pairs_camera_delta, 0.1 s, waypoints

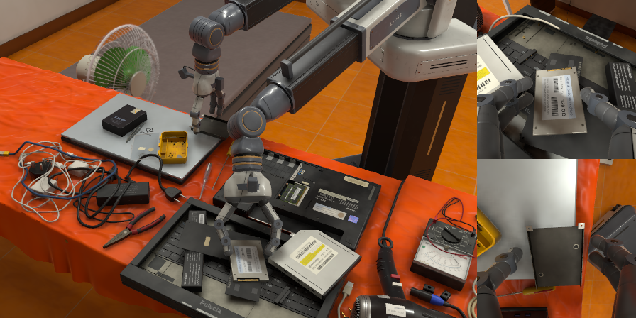R -85 -108 1329, -4 79 61, 44 -53 72, 87, tips 0 -53 145, 12 51 147, -12 51 147. L 20 172 959, 2 99 -15, -100 1 -5, 61, tips 0 40 145, 12 -38 146, -12 -38 146. Camera 1497, 2 -79 -61

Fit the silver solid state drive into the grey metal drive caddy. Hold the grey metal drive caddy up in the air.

R: position x=-1 y=+5 z=+4 grip=+1 thumb thumb_x=+0 thumb_y=+0 thumb_z=+0 index index_x=+0 index_y=+1 index_z=+0 middle middle_x=+0 middle_y=+1 middle_z=+0 | L: position x=+0 y=+4 z=+2 rotation rx=+0.1 ry=-0.5 rz=+0.5 grip=+1 thumb thumb_x=+0 thumb_y=+1 thumb_z=+0 index index_x=+0 index_y=-1 index_z=+0 middle middle_x=+0 middle_y=-1 middle_z=+0
